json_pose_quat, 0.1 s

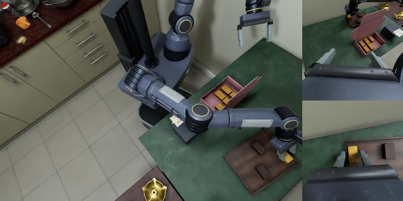R 764 -137 49, 49 -24 -84, -43 -90 0, 46. L 436 225 224, 46 -62 -64, -80 -59 0, 110. Base. Camera 464 -471 931, -37 26 -89, 82 54 -18
{"right": {"position": [0.764, -0.137, 0.049], "rotation": [0.064, 0.936, -0.211, 0.276], "gripper": 0.046}, "left": {"position": [0.436, 0.225, 0.224], "rotation": [0.190, 0.808, -0.409, 0.378], "gripper": 0.110}, "base": [0.000, 0.000, 0.000]}

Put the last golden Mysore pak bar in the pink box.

{"right": {"position": [0.765, -0.137, 0.037], "rotation": [0.063, 0.936, -0.211, 0.276]}}
